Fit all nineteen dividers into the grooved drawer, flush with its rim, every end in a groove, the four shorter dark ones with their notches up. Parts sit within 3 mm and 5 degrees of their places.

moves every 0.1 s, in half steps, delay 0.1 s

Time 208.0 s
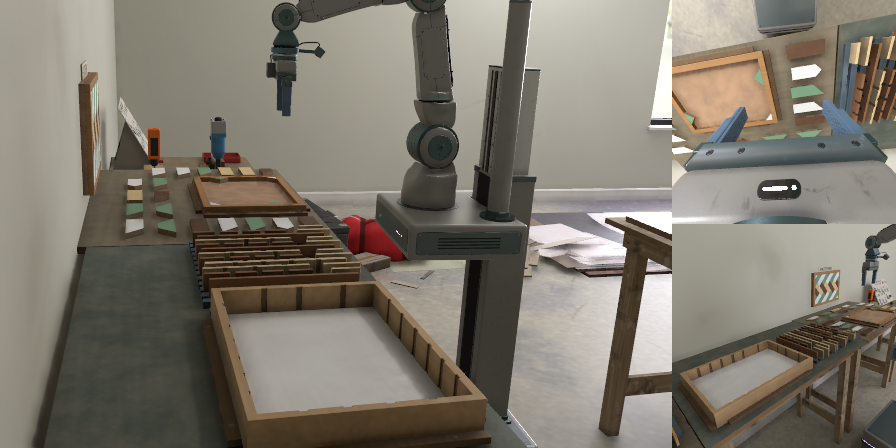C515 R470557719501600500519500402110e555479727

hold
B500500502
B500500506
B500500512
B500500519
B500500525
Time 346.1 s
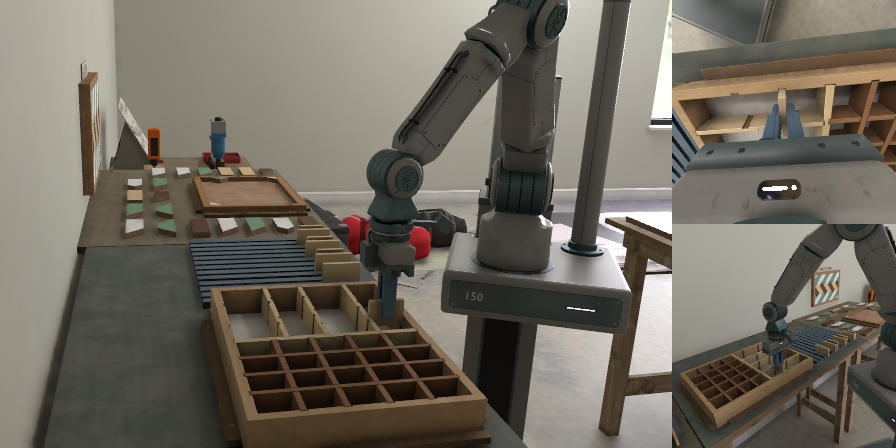C515 R527616530501600501525501403008e579493559

R500526500
R500518500
R500512500
hold
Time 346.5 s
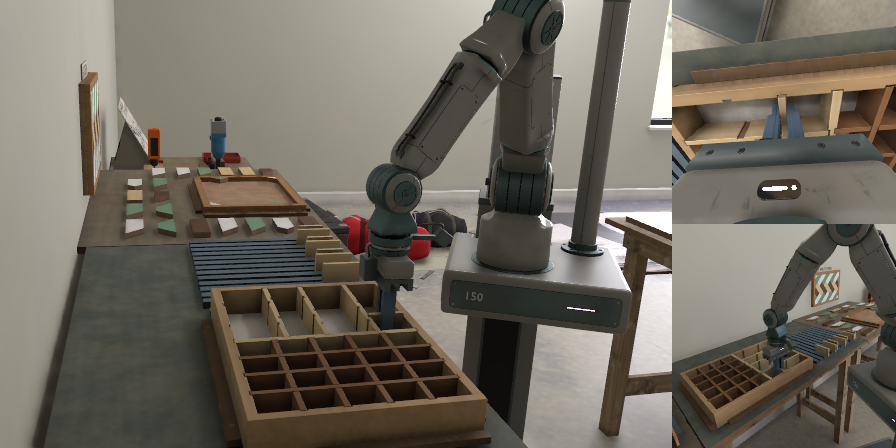C515 R527621530501600501525501403008e577495557

hold
R500502500500498500514
hold
R500500500500500500500
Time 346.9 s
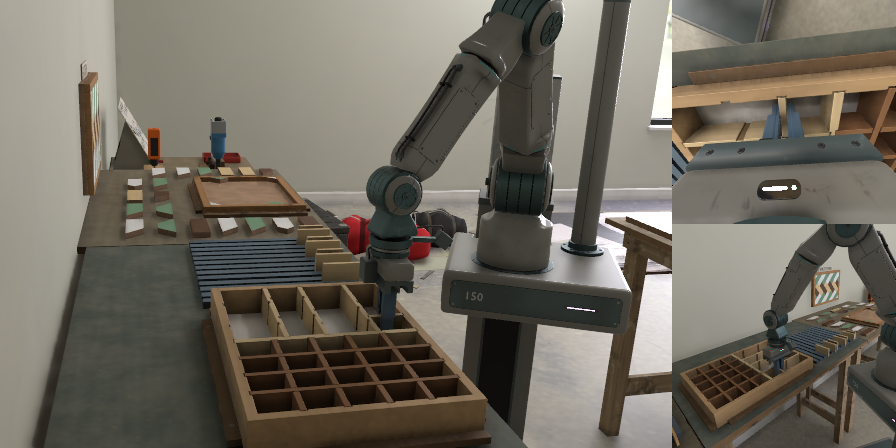C515 R527621530500600501525501403019e577495556

hold
R500496500
R500482500
R499462502
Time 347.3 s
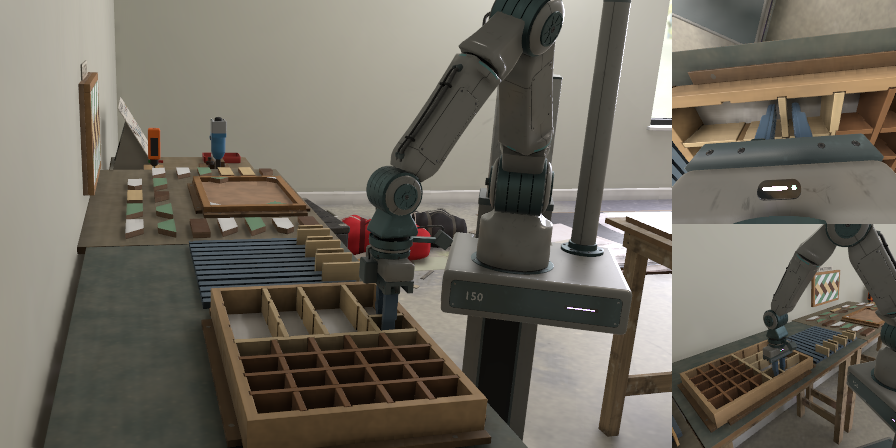C515 R527621530500600501525501403022e577495556

R496444519
R488436541
R481448574
R475466596
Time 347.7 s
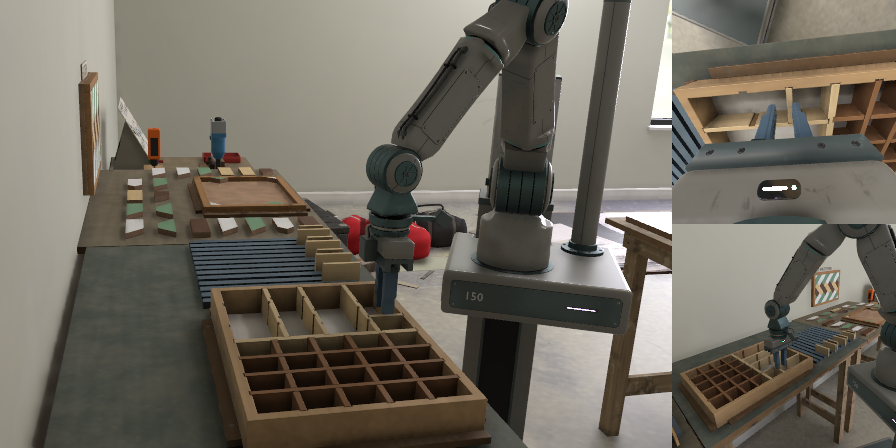C515 R526612534500600501525500403022e580490564

R473484609
R472494610
R472500613
R472500613
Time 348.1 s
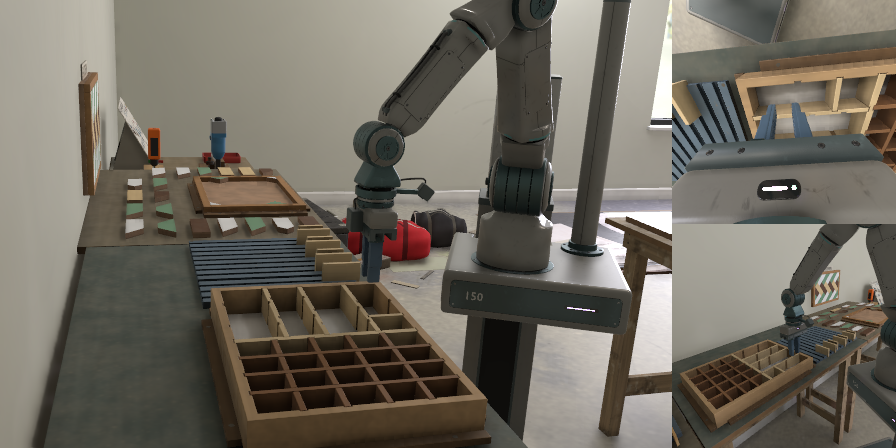C515 R521607554500600500525500403022e578485576

R472500613
R472500613
R472500613e480500523
R471500612
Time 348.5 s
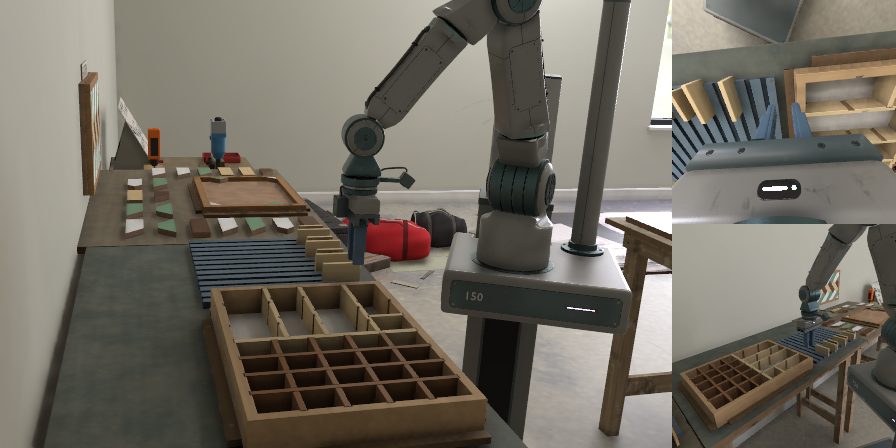C515 R515607577501600500525500403022e574484584

R472500610
R472500613
R472504613
R473510609
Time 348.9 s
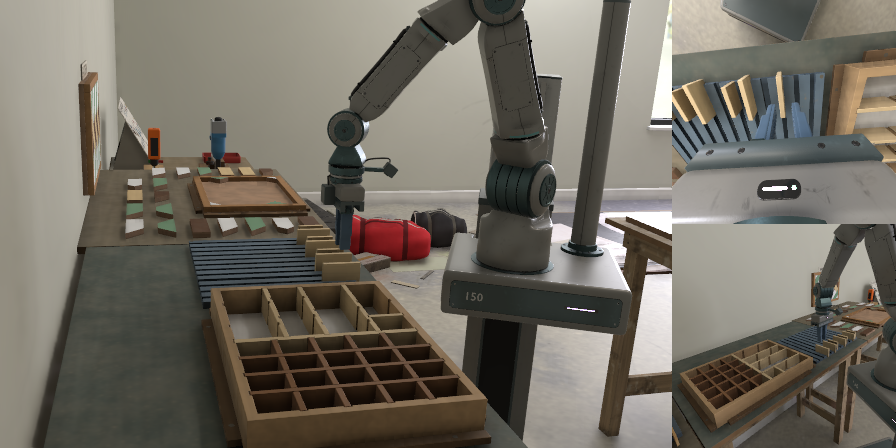C515 R509607600501600500525500403022e568484588

R475518592
R483522571
R492526539
R496524516
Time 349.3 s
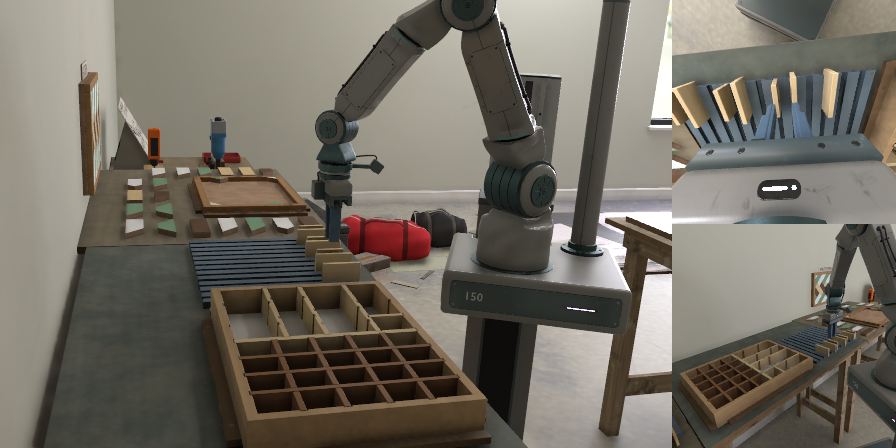C515 R504610619501600500525500403022e558487592

R499516502
hold
hold
hold
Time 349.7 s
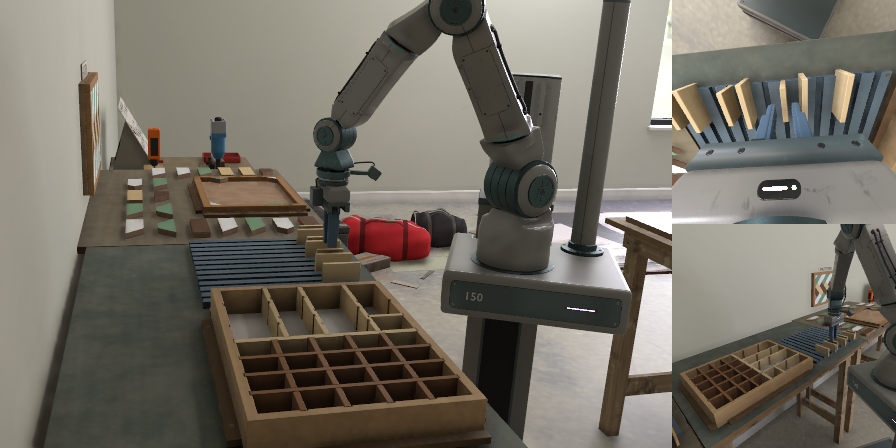C515 R504613621501600500525500403022e555489592

hold
R500512500
R501526498
R501534498500498500500
R500534500
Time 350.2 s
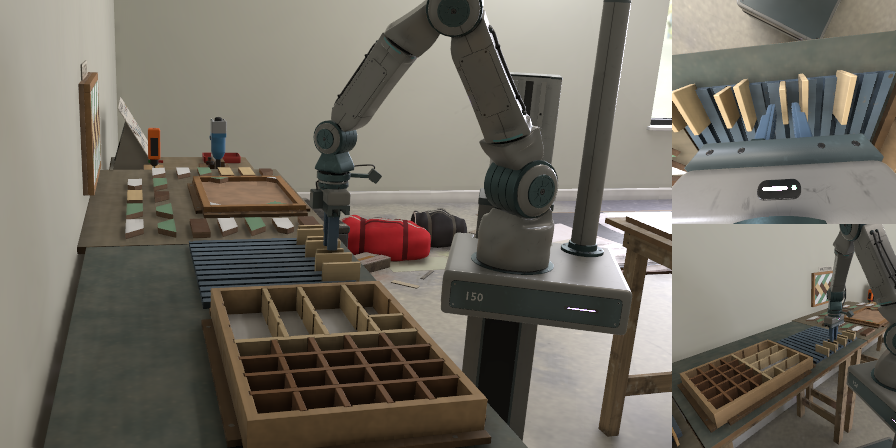C515 R504616621501600500525500403022e553490592

R502528501
R500522500
R501512498
R500506500
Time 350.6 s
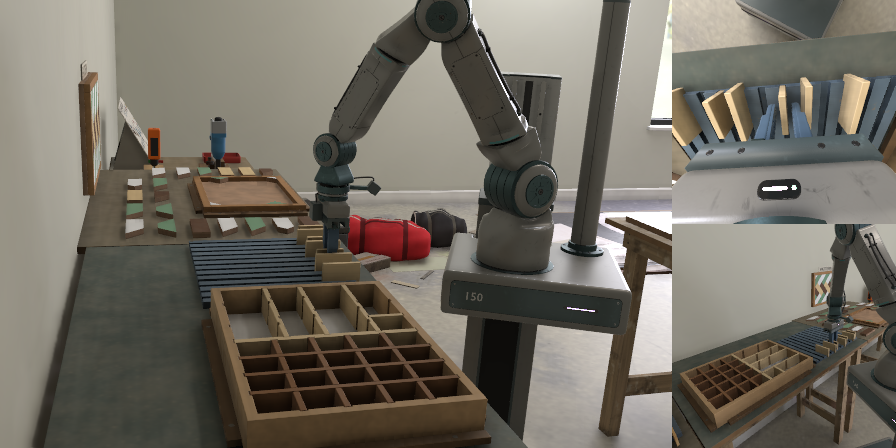C515 R504622621501600500526500403022e548493592

hold
hold
hold
R500500500500500500478
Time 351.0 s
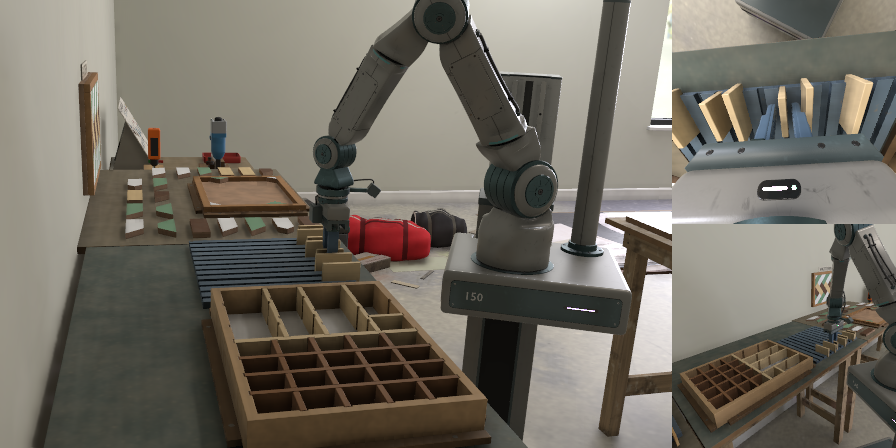C515 R504623621500600500526500403022e548493593

hold
hold
hold
R500490500
R500472500
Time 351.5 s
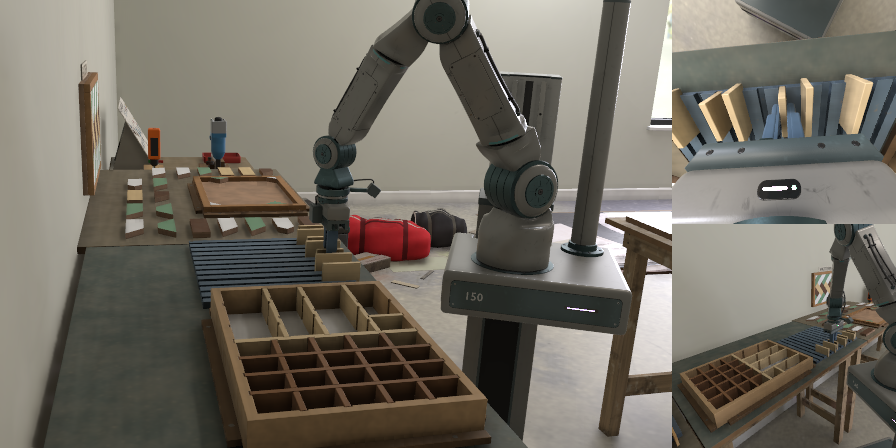C515 R504623621500600500526500403008e548493593

R501446498
R502422497
R506420478
R514438443
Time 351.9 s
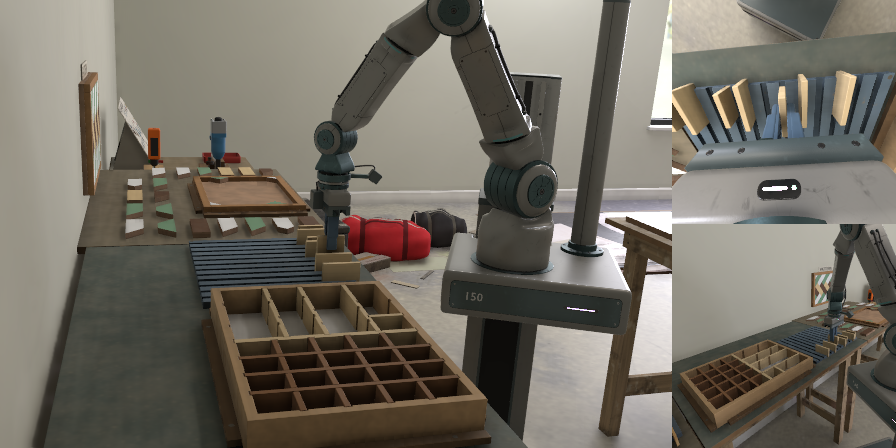C515 R504613620500600500526500403008e556488593

R521462411
R525478395
R528488390
R528496387
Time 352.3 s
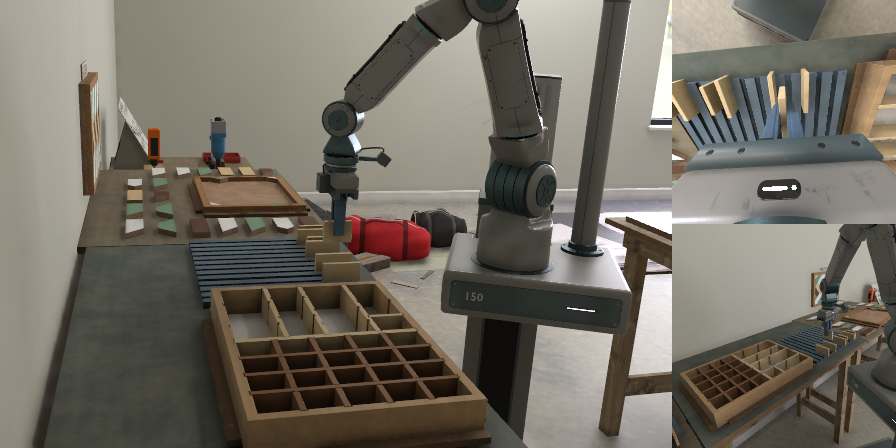C515 R508603605500600501526501403008e569483592

R529500385
R529500385
R529500385e523502467
R529500385
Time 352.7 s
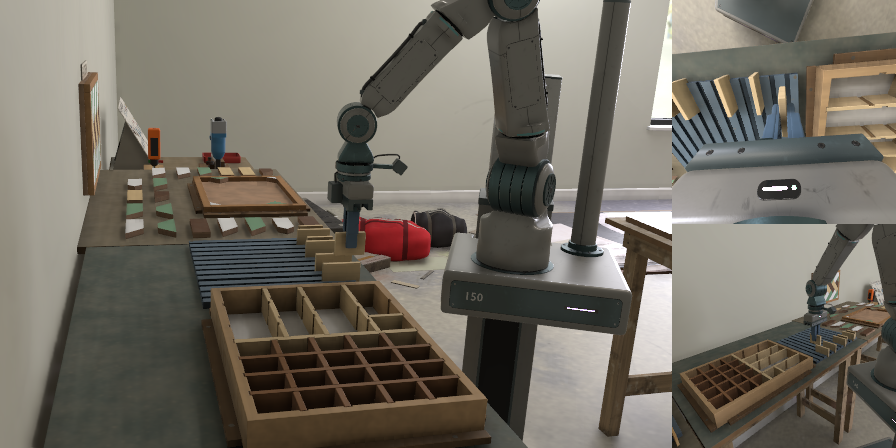C515 R514603582500600501526501403008e576482588

R529502385
R528504387
R524510397
R521518411
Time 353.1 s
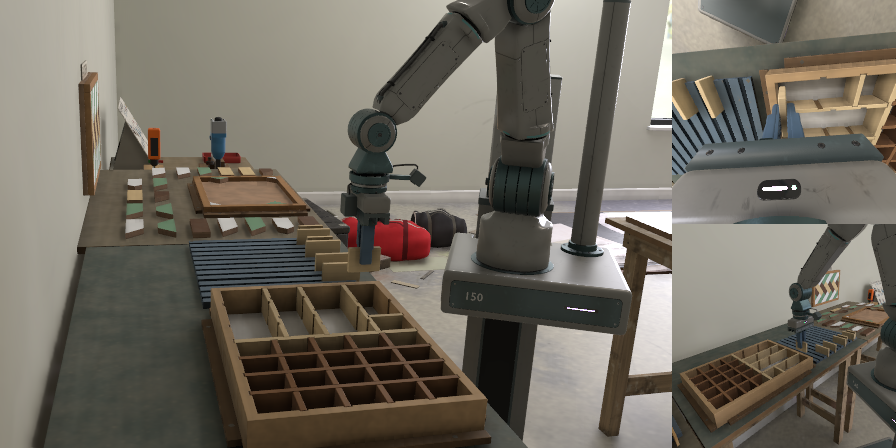C515 R520603559500600501526501403008e580484580

R515522437
R509524468
R503520490
hold
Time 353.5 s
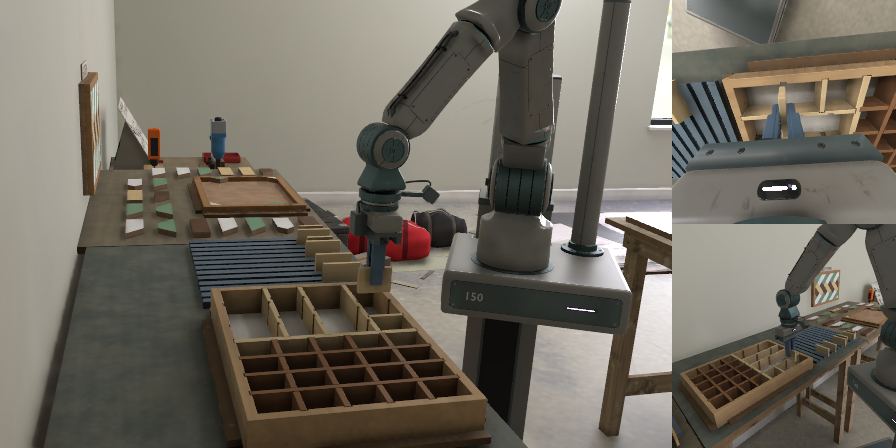C515 R523607546500600501526501403008e580487572

hold
R500500500
hold
hold
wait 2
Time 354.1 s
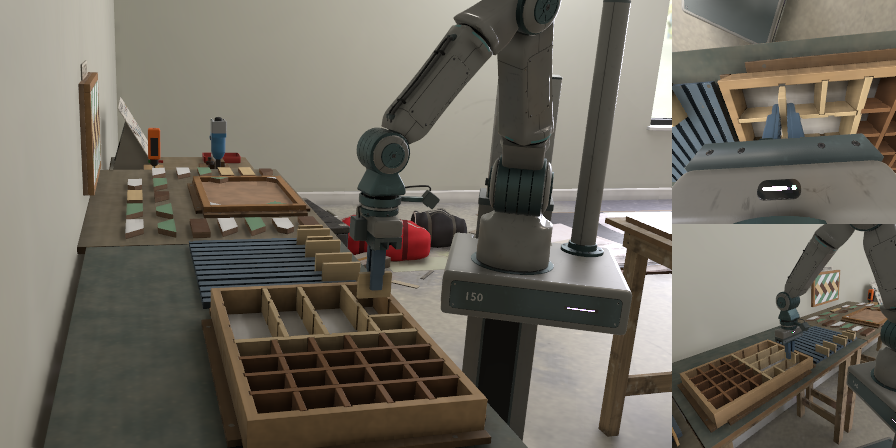C515 R523609546500600501526501403008e579487571

R502508501500502500500
R502514501
R502518501500502500500
R500516500
R499520502
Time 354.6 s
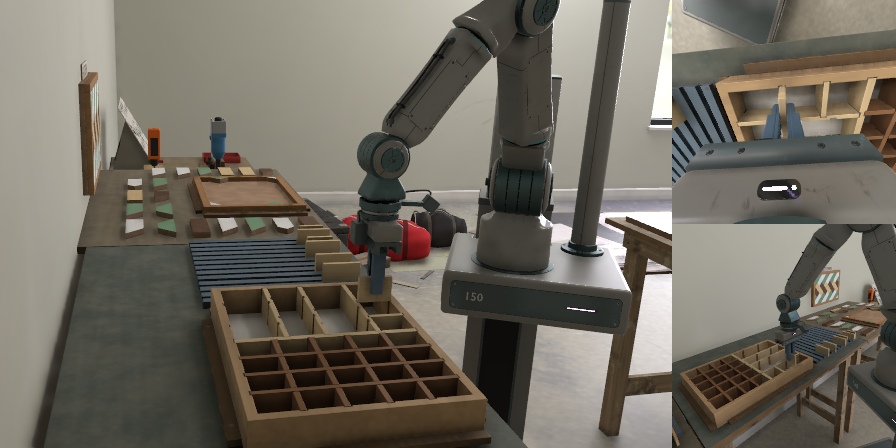C515 R523611546500600501525501403008e578488569

R499524502
R500530500
R500532500
R500530500
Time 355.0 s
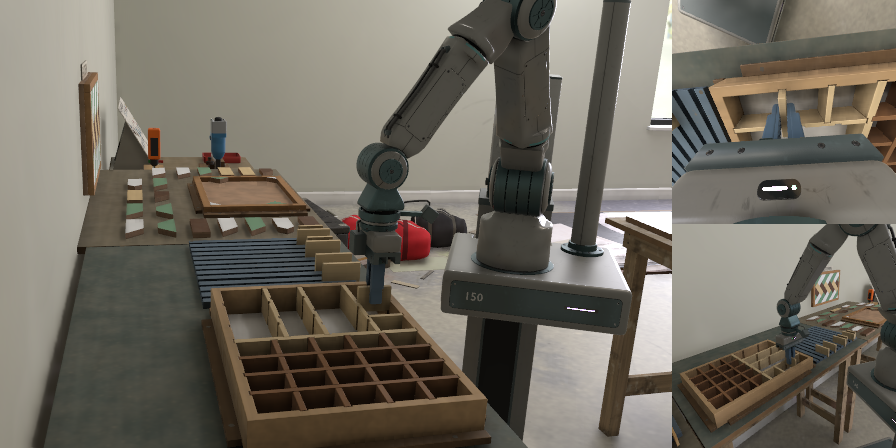C515 R523616546501600501525501403008e576490567

R500524500
R500518500
R500512500
R500506500
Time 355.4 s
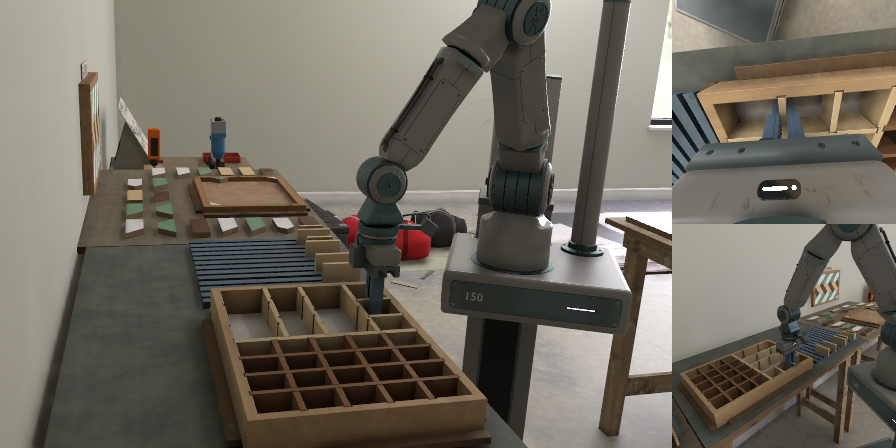C515 R523621546500600501525501403008e573492563

hold
hold
R500502500500500500513
hold
hold
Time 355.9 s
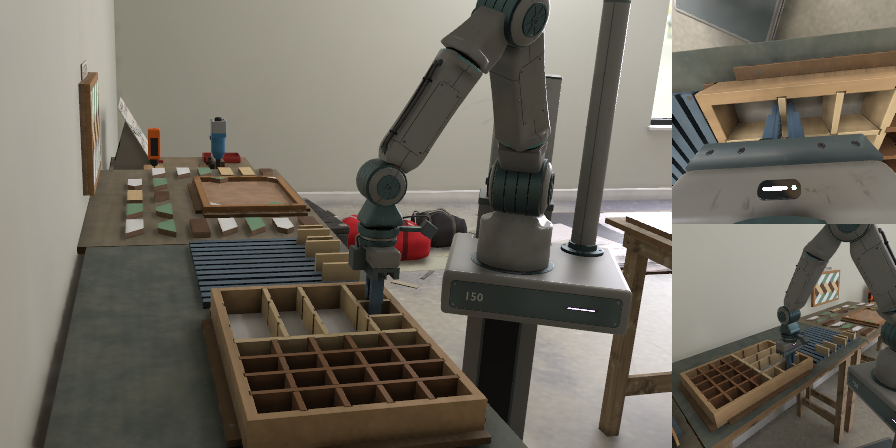C515 R523622546500600501525500403013e573493563

hold
R500490500
R500474500
R498454508
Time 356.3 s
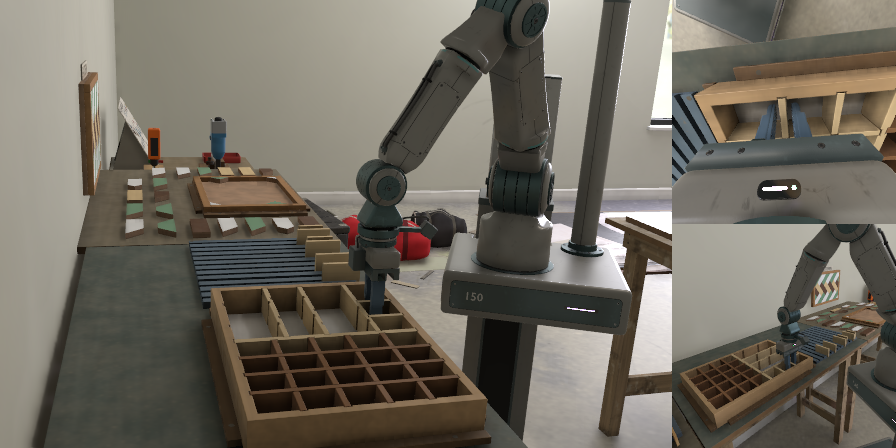C515 R523621546500600501525501403021e573492563

R495440525
R488440549
R482454577
R474474598
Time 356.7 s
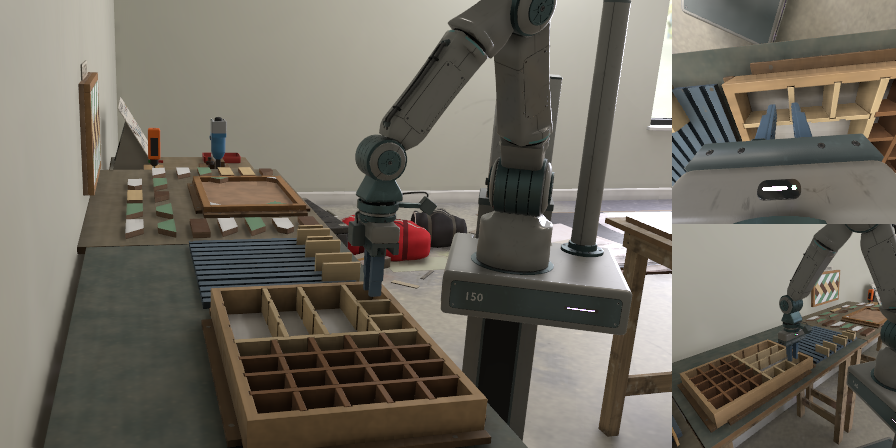C515 R522611550500600500525500403021e577487572

R474488607
R473496609
R473498609
R474502607
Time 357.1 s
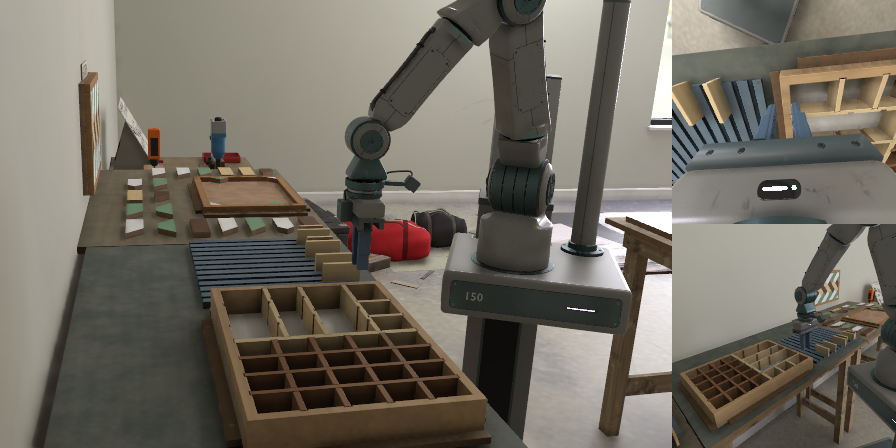C515 R517607571500600500525500403021e575484582

R475508605
R476514595
R482520577
R487524550
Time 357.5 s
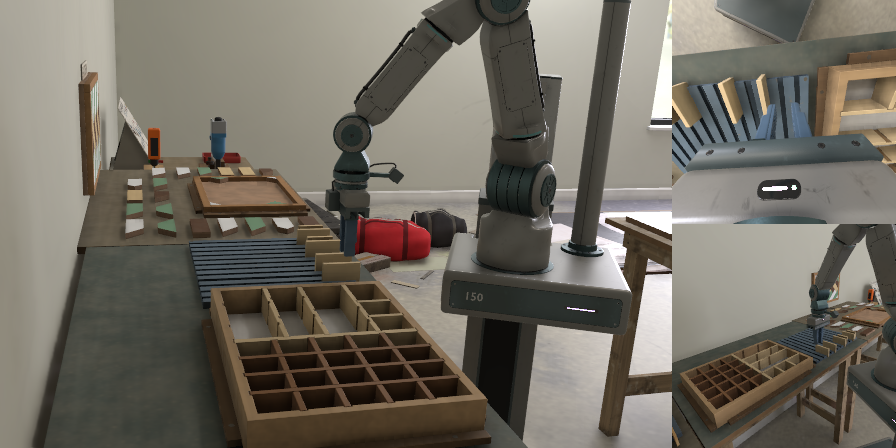C515 R511608592501600500525500403021e570484587

R496526523
R499520506
R500510500
hold
